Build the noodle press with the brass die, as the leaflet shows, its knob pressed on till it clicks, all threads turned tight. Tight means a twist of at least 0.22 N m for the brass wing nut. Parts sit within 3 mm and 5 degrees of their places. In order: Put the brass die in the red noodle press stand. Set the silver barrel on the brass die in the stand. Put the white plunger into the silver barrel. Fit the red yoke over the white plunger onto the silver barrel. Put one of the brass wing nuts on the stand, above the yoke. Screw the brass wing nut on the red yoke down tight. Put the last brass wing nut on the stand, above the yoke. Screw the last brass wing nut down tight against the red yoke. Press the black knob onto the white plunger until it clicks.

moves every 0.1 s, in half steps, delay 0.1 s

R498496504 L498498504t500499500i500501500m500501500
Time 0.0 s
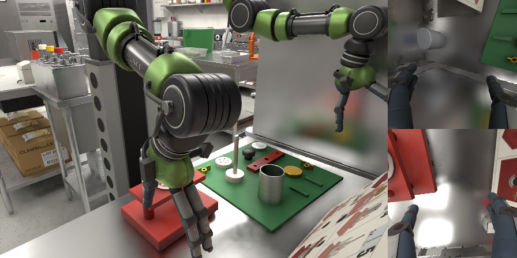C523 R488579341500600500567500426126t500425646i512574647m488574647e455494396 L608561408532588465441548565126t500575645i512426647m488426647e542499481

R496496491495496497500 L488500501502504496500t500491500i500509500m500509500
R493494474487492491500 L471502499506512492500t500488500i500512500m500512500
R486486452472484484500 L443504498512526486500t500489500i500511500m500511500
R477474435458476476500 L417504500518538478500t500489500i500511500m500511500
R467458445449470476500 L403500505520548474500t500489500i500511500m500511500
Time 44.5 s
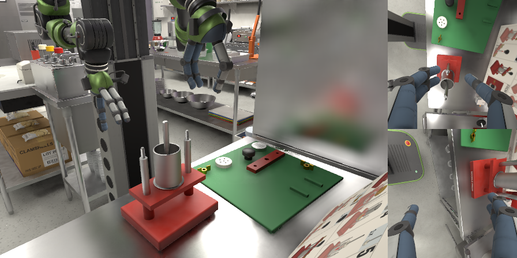C523 R441567426528590468559457431126t500425646i512574647m488574647e380503497 L509536399500600500569500428046t500532645i512469647m488469647e499517493

L588580574
L586582573
L587586571
L585586570500502500500
L584588570
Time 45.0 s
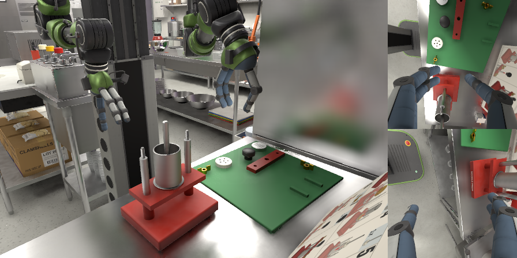C523 R441567426528590468559457431126t500425646i512574647m488574647e380503497 L529553415500600500569500427046t500532645i512469647m488469647e503522511

L582588569
L582590569
L582592569
L582590569501502498500
L578588567
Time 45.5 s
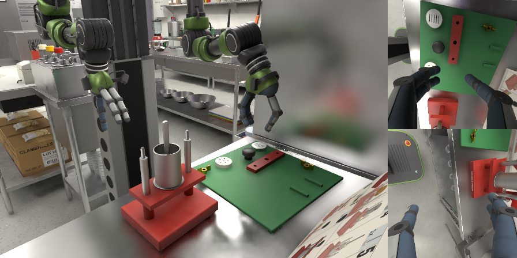C523 R441567426528590467559457431126t500425646i512574647m488574647e380503497 L547573429499600500568500427046t500532645i512469647m488469647e502523522

L568580557
L555568546
L536550530
L520534519
L507518508
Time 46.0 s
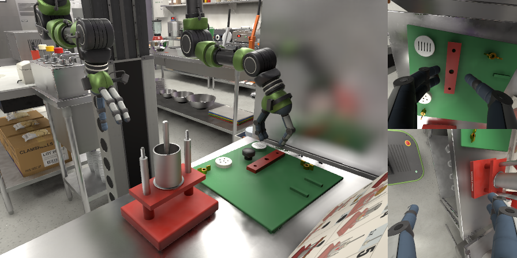C523 R441567426528590467559457431126t500425646i512574647m488574647e380503497 L560589440500600500567500426046t500532645i512469647m488469647e501523524

hold
L499502502
hold
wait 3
L499500497
hold
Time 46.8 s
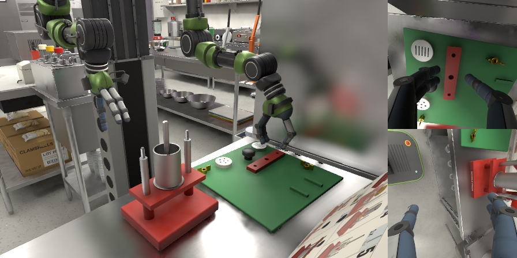C523 R441567426528590467559457431126t500425646i512574647m488574647e380503497 L560590440500600500567500426046t500532645i512469647m488469647e501523525

hold
L497498501
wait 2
L498514504
L500530504500502500500
L500548504
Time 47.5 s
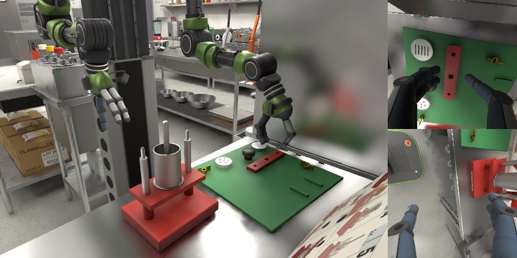C523 R441567426528590467559457431126t500425646i512574647m488574647e380503497 L560592440500600500567500426046t500532645i512469647m488469647e501523524

L500554504i500501500
L499548502t500495499i500505499m500504499
L499534502t500498500i500502500m500502500
L500518500t500493499i500506499m500506499
Lt500500501i500499500m500500501
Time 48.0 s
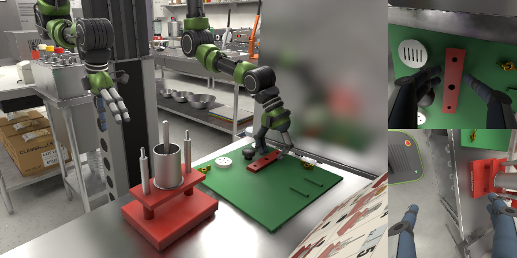C523 R441567426528590467559457431126t500425646i512574647m488574647e380503497 L560601440500600501567500425041t500530645i512472646m488471646e502523523

Lm500499500
Lt500498501i500503501m500503501
Lt500495500i500504500m500505500
Lt500494500i500505500
Lt500494500i500505500m500506500
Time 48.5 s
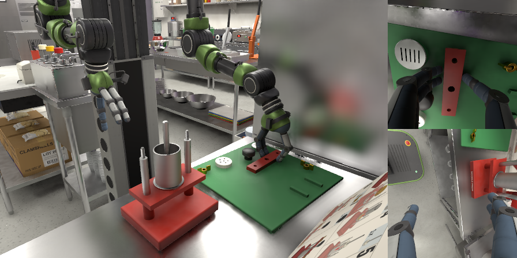C523 R441567426528590467559457431126t500425646i512574647m488574647e380503497 L560602440500600500567500425032t500525646i512476647m488476647e502523523

Lt500500499i500502500m500501500
Lt500492497i500506498m500506498
Lt500484494i500512496m500512496
Lt500477491i500516494m500517494
Lt500479492
Li500516495
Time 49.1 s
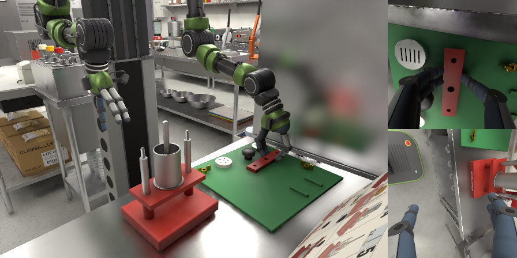C523 R441567426528590467559457431126t500425646i512574647m488574647e380503497 L560602440500600500567500425028t500522645i512477646m488477646e502523523

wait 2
L497476501
L493452496
L477424484
L458408467
L439400453
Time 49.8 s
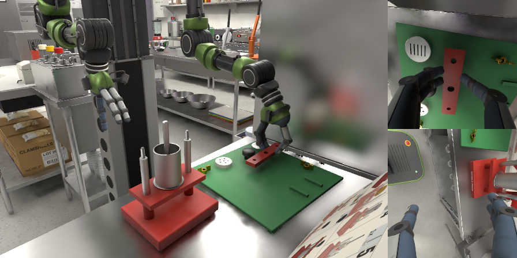C523 R441567426528590467559457431126t500425646i512574647m488574647e380503497 L557591438500600500567500425028t500522645i512477646m488477647e501523524

L427400445500498500500
L421404439
L420408437499498502500
L418410436
L416412435
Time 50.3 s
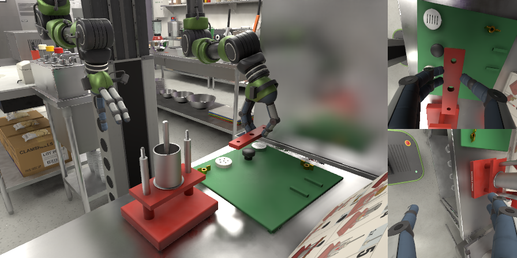C523 R441567426528590467559457431126t500425646i512574647m488574647e380503497 L540571425501600500567500426028t500522645i512477646m488477647e502523520

L416412435499498502500
L415414434
L415416434
L413416433502498501500
L411420432
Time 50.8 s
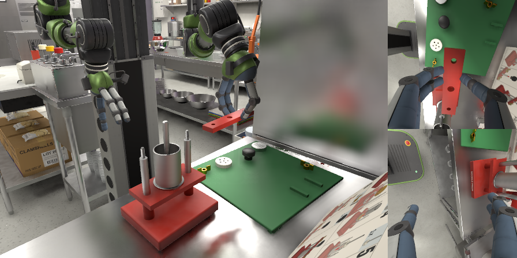C523 R441567426528590467559457431126t500425646i512574647m488574647e380503497 L520551409500600500568500427028t500522645i512477646m488477647e501521506

L409422431
L408428430
L407434428
L401448425499498502500
L403464426
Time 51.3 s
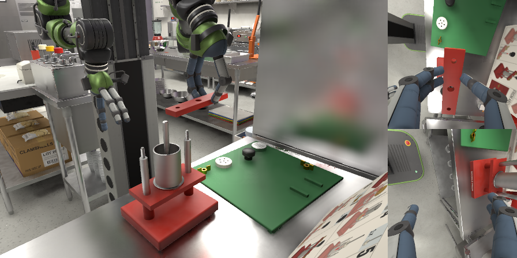C523 R441567426528590467559457431126t500425646i512574647m488574647e380503497 L502538394500600501569500427028t500522645i512477646m488477647e496514486

L416492437
L435516451
L460528473
L483526489
L496516500
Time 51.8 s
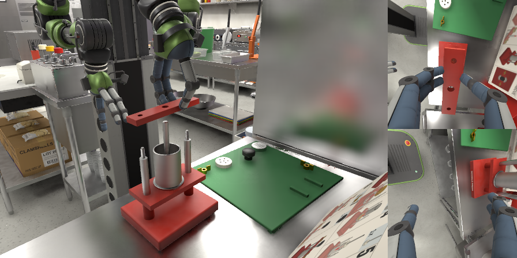C523 R441567426528590468559457431126t500425646i512574647m488574647e380503497 L488540383500600501569501428028t500522645i512477646m488477647e491508478

hold
hold
hold
hold
hold
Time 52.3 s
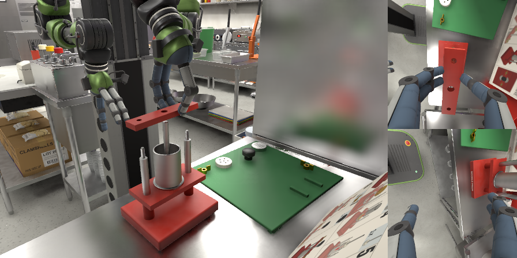C523 R441567426528590468559457431126t500425646i512574647m488574647e380503497 L488541384500600501569501428028t500522645i512477646m488477647e491509478

hold
L502496505
hold
hold
Lt500481493i500517494m500518494
hold
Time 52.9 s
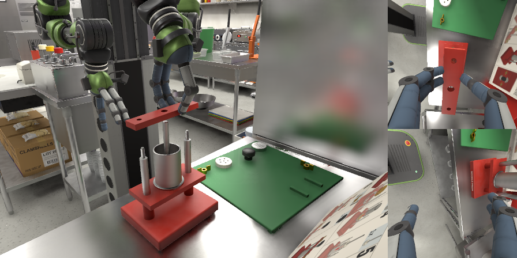C523 R441567426528590468559457431126t500425646i512574647m488574647e380503497 L489541384500600501569501428028t500523645i512477646m488477647e491509478

hold
L501500503
L501504503496500503500
L501508503495500504500
L503510504
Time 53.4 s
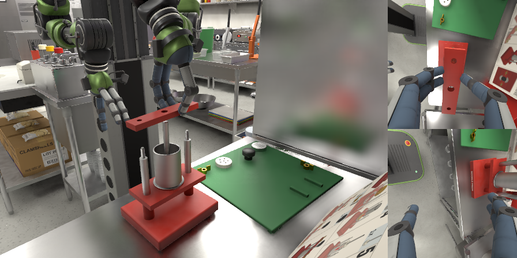C523 R441567426528590468559457431126t500425646i512574647m488574647e380503497 L489542384499600499569500428028t500523645i512477646m488477647e491509479

L502510505
L500512504499500502500
L500512504
L501512503
L501510503
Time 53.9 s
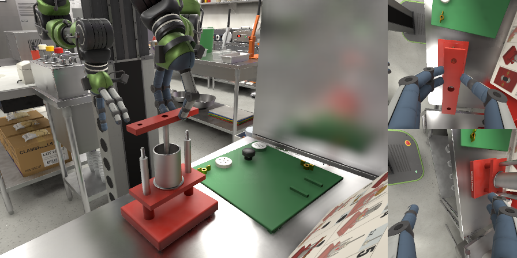C523 R441567426528590468559457431126t500425646i512574647m488574647e380503497 L489545384497600499569501428028t500523645i512477646m488477647e491510480

L501510503
L500510504
L500510504
L500510504
L500510504
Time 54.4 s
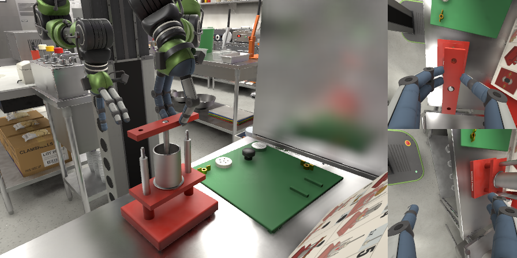C523 R441567426528590468559457431126t500425646i512574647m488574647e380503497 L489548384497600499569501428028t500523645i512477646m488477647e492510481

L500510504
L500510504
L500510504
L500510504
L500510504
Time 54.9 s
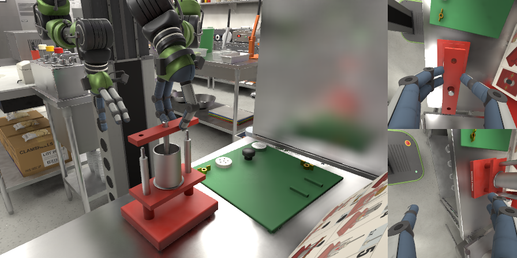C523 R441567426528590468559457431126t500425646i512574647m488574647e380503497 L489551384497600499569501428028t500523645i512477646m488477647e492511481

L501512503
L501512503
L501512503
L500510504
L500510504
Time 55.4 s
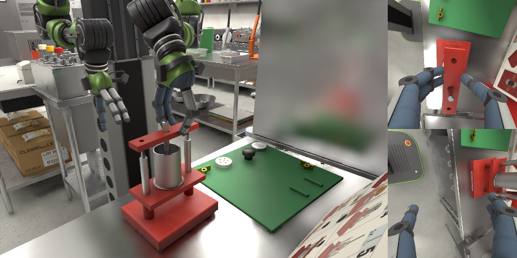C523 R441567426528590468559457431126t500425646i512574647m488574647e380503497 L489554384497600499569501428028t500523645i512477646m488477647e492511482

L500510504
L501512503
L501512503
L501512503
L500510504
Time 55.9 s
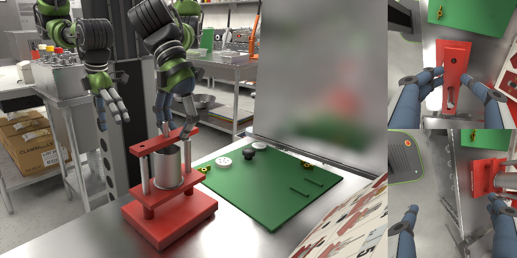C523 R441567426528590468559457431126t500425646i512574647m488574647e380503497 L489556384497600499569501428028t500523645i512477646m488477647e492511482

L500510504
L498510504
L499510502
L501508503
L501504503
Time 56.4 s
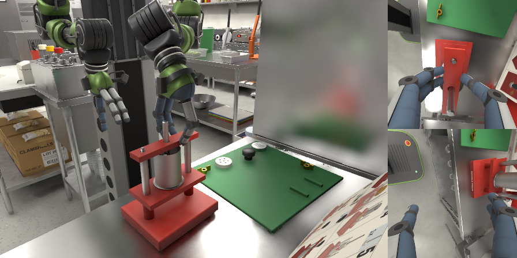C523 R441567426528590468559457431126t500425646i512574647m488574647e380503497 L489559384497600499569501428028t500523645i512477646m488478647e492511482

hold
hold
Lt500486496i500513496m500514495
Lt500495499i500504499m500505499
Lt500501500i500499500m500499500
Lt500502500i500498500m500498500
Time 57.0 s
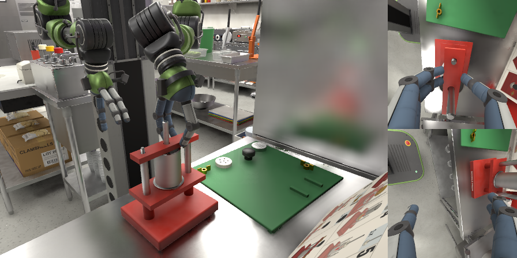C523 R441567426528590468559457431126t500425646i512574647m488574647e380503497 L489560384497600499569501428033t500525645i512475646m488476647e492511482

Lt500503500i500497500m500497500
Lt500503500i500496500m500496500
L501500503t500505500i500495500m500495500
hold
hold
hold
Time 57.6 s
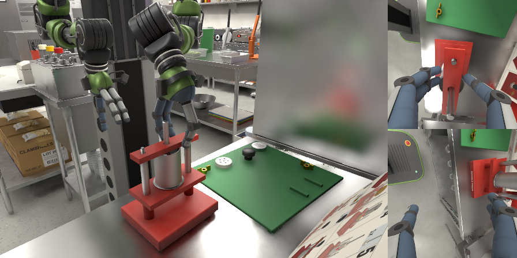C523 R441567426528590468559457431126t500425646i512574647m488574647e380503497 L489560384497600499569501428043t500531645i512470646m488470647e492511482

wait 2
L501478503
L501454503
L501426503
L501414503t500496500i500504500m500505500
L508422506t500495500
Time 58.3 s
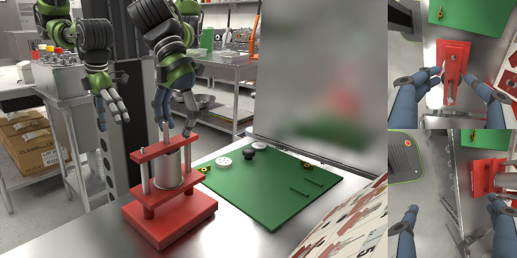C523 R441567426528590468559457431126t500425646i512574647m488574647e380503497 L489550384497600498569501428042t500530645i512471646m488471647e492511481

L520440513500498500500i500504500m500505500
L552470526500488500500t500496500i500504500m500505500
L581494539501476498500t500500501i500500501m500501500
L605518549501462498500t500494499i500504500m500505499
L614532554501456498500t500498500i500503500m500501500
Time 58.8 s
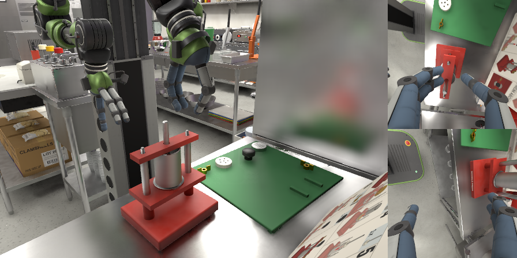C523 R441567426528590468559457431126t500425646i512574647m488574647e380503497 L503544390498600498580501439029t500523645i512476647m488478646e495512484

L616542555501452498500t500493498i500506499m500506499
L614548554501450498500t500501500i500501500m500499500
L612552553501450498500m500499500
L612554553501450498500
L611556555501450498500
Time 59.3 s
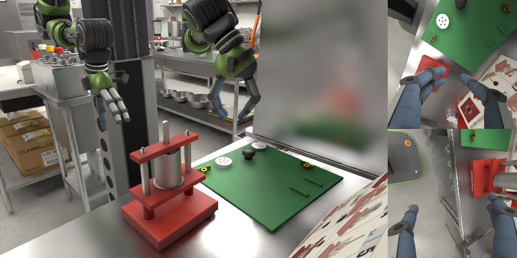C523 R441567426528590468559457431126t500425646i512574647m488574647e380503497 L528555402499600498596500473027t500523645i512478647m488479646e502516491

L610556554501452498500
L609558551501452498500
L609560551501452498500
L609560551503450499500
L609562551503450499500
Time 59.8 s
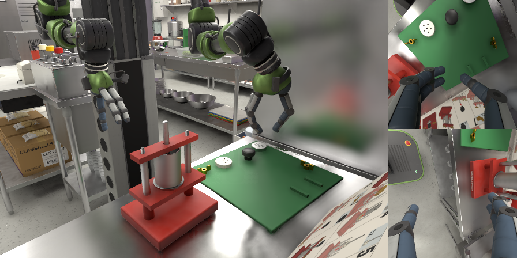C523 R441567426528590467559457431126t500425646i512574647m488574647e380503497 L552568412500600499600500509028t500523645i512478647m488478646e509516494

L609562551501450498500
L607564550501452498500
L605562549501452498500
L602564547501456498500
L586558542500468500500
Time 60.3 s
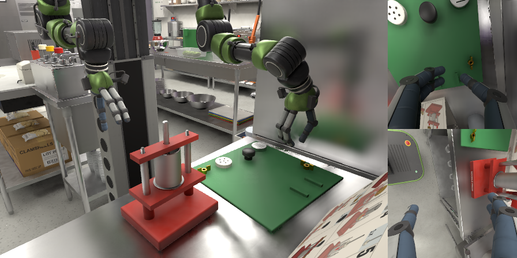C523 R441567426528590467559457431126t500425646i512574647m488574647e380503497 L575583423500600500590500544028t500523645i512478647m488478646e518514490

L568552535
L543538522
L520528513
L508514506
hold
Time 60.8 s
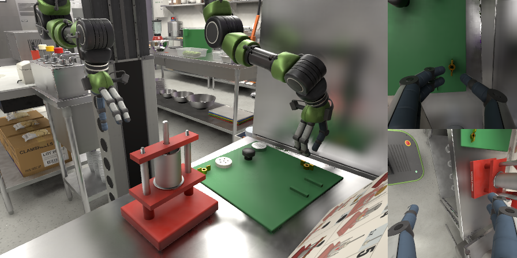C523 R441567426528590467559457431126t500425646i512574647m488574647e380503497 L583590426499600500588500548028t500523645i512478647m488478646e524511489

L499502502
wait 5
L497498501
hold
hold
hold
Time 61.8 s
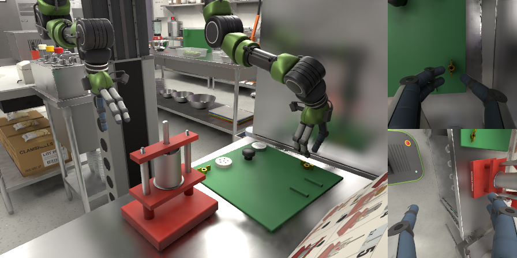C523 R441567426528590467559457431126t500425646i512574647m488574647e380503497 L583590426500600500588500547028t500523645i512478647m488478646e524511489

L497514501
L498530499
L497548501
L500554500t500498500i500502500m500502500
L499546502
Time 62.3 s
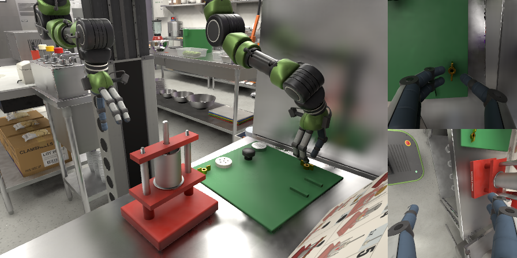C523 R441567426528590467559457431126t500425646i512574647m488574647e380503497 L583597426500600500588500547027t500523645i512478647m488479646e525509486

L499534502
L499518502t500498500i500502500m500502500
Lt500501500i500501500m500499500
Lt500500501i500499500m500499500
Lt500497500i500504500m500504500
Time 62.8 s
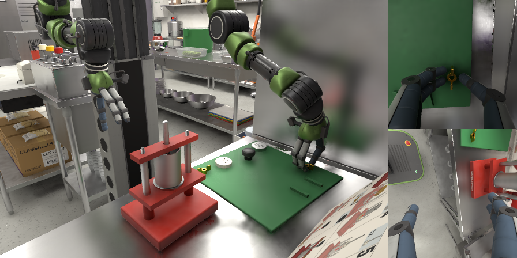C523 R441567426528590467559457431126t500425646i512574647m488574647e380503497 L583602426500600500588500548024t500521645i512481646m488480646e527507483

Lt500496500i500505500
Lt500495500
Lt500496500i500505500m500504500
Lt500496500i500505500m500504500
Lt500495500i500505500m500504500
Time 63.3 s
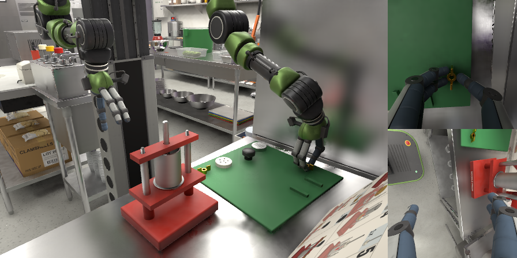C523 R441567426528590467559457431126t500425646i512574647m488574647e380503497 L583602426500600500588500547011t500515645i512487647m488486646e527507483

Lt500498500i500505500m500505500
Li500501499m500501499
Lt500496498i500503498m500503498
Lt500492496i500505497m500505497
Lt500491496i500506497m500506498
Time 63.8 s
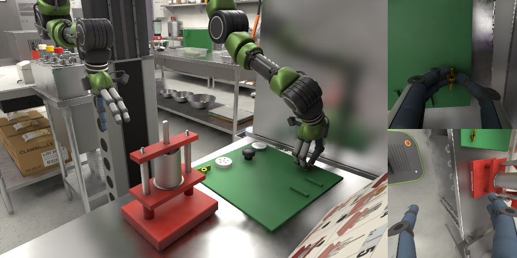C523 R441567426528590467559457431126t500425646i512574647m488574647e380503497 L583602426500600500588500547009t500514645i512489646m488487646e527507483

Li500506498
Lt500493498
hold
hold
L497480501
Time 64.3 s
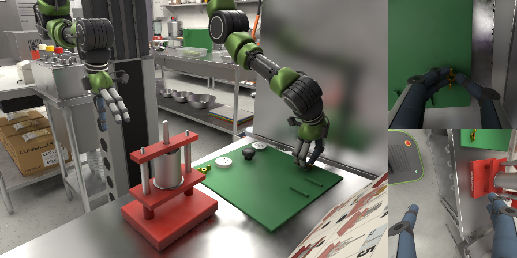C523 R441567426528590467559457431126t500425646i512574647m488574647e380503497 L583602426500600500588500547008t500513645i512489646m488487646e527507483

L492460498
L469440486500502500500
L444430474500506500500
L421424462500512500500
L407422453500516500500
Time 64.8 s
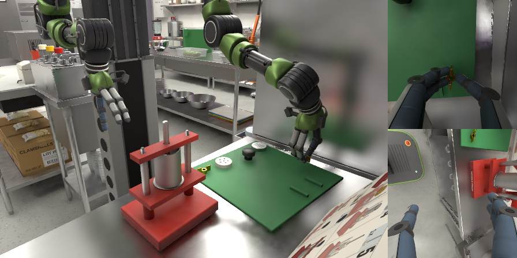C523 R441567426528590467559457431126t500425646i512574647m488574647e380503497 L575590422500600500589500545008t500513645i512489646m488487646e520512488

L401422452500518500500
L400422449500518500500
L399424451500518500500
L400422449500518500500
L399424451500518500500
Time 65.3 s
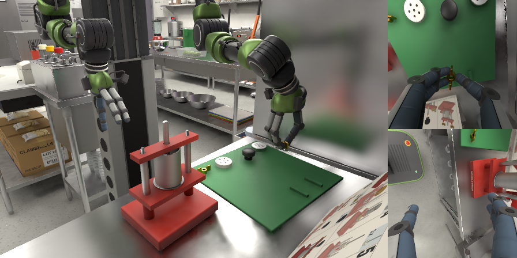C523 R441567426528590467559457431126t500425646i512574647m488574647e380503497 L554574411501600500595499532008t500513645i512489646m488487646e511514488

L400422449499518502500
L399424451501518503500
L399424451501518503500
L398428450502518501500
L398428448500518500500
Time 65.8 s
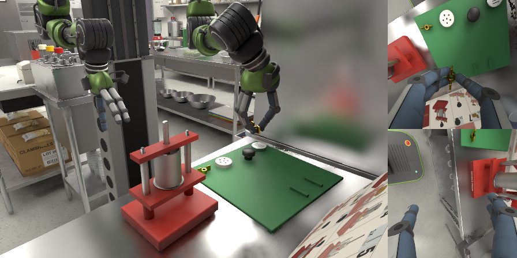C523 R441567426528590467559457431126t500425646i512574647m488574647e380503497 L529556398501600500598499518008t500513645i512489646m488487646e504511481

L396430449500520500500
L396432449500520500500
L394434448499518502500
L392440447499518502500
L389446445499518502500
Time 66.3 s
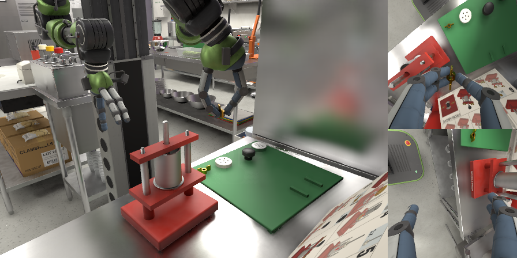C523 R441567426528590468559457431126t500425646i512574647m488574647e380503497 L509543387500600500600500505008t500513645i512489646m488487646e496504471

L387454445500518500500
L385466444500518500500
L385482444500518500500
L389512445499518502500
L399540451497516501500
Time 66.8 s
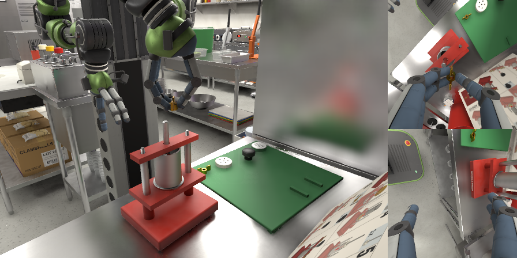C523 R441567426528590467559457431126t500425646i512574647m488574647e380503497 L482539373501600501599499490008t500513645i512489646m488487646e484492459

L426562465
L454568481
L479556494
L494540499499500502500
L499520502
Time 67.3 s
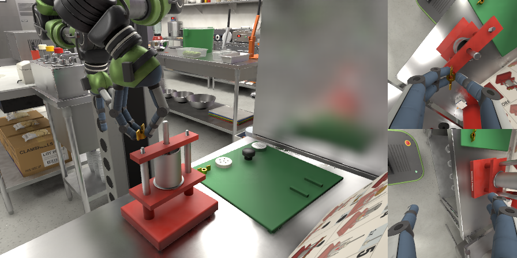C523 R441567426528590468559457431126t500425646i512574647m488574647e379503497 L473550369501600500599499487008t500513645i512489646m488487646e479484454

hold
L501502503
hold
hold
hold
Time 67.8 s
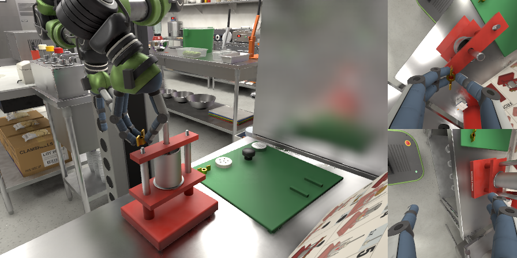C523 R441567426528590468559457431126t500425646i512574647m488574647e379503497 L473551369500600500599500487008t500513645i512489646m488487646e479484454

hold
hold
L502498505
hold
L502498505
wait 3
L500508504
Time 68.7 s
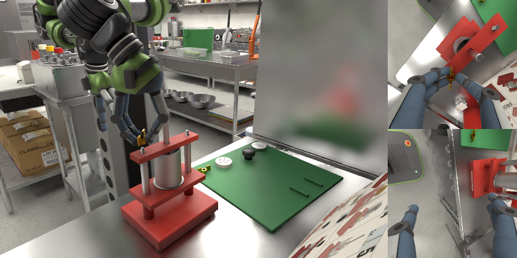C523 R441567426528590468559457431126t500425646i512574647m488574647e379503497 L474552369500600500599500487008t500513645i512489646m488487646e479484454

L500516504
L500520504
L499516502
L501510503
hold
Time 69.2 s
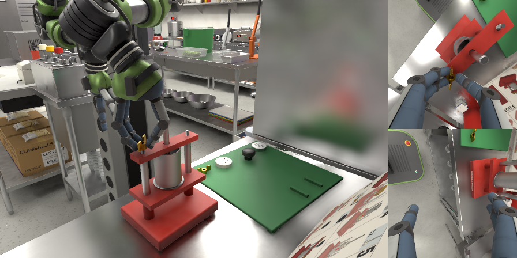C523 R441567426528590468559457431126t500425646i512574647m488574647e379503497 L473555369500600500599500487008t500513645i512488646m488487646e479483453

L501500503
Lt500494497m500507497
hold
hold
L501498503500516500500
L501500503500532500500
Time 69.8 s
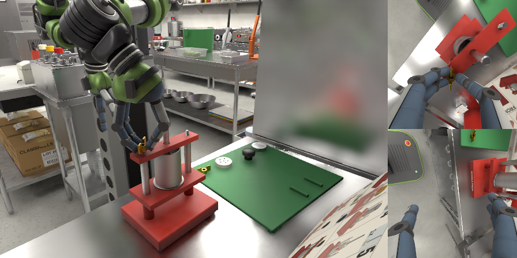C523 R441567426528590468559457431126t500425646i512574647m488574647e379503497 L473556369500600500599500486008t500513645i512489646m488487646e479483454

L501500503498544499500
L501498503498544499500t500495498i500505498m500505498
L501498503498532499500t500498500i500502500m500501500
Lt500501500i500499500m500499500
L503500504500506500500t500502500i500498500m500498500
